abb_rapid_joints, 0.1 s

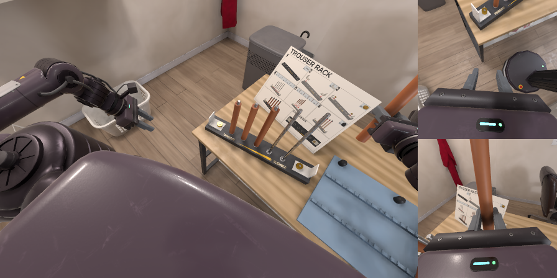R joints 74 82 -84 130 -9 -36 92, 576 -224 366, 93 20 -30, 21 -98 0, 25. L joints 101 125 -108 124 -65 12 45, 301 414 191, 35 -36 -87, -71 -71 0, 41. Torso joints 719. Base. Head 31 60. Camera 110 35 693, 43 26 -87, 51 -86 0
T_ROB_R: MoveAbsJ [73.8,81.7,-84.1,129.9,-9.2,-36.4,92.4], vmax, fine, tool0;
T_ROB_R: g_MoveTo 24.5;
T_ROB_L: MoveAbsJ [100.6,125.5,-107.7,124.2,-65.2,11.6,44.7], vmax, fine, tool0;
T_ROB_L: g_MoveTo 40.9;
Set_torso [719.1];
Set_base [0.0,0.0,0.0];
Set_head [30.9,60.0];

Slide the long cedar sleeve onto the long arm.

T_ROB_R: MoveAbsJ [73.9,74.6,-87.1,131.2,4.9,-42.7,82.8], vmax, fine, tool0;
T_ROB_R: g_MoveTo 0.4;
Set_base [-0.1,0.0,0.0];
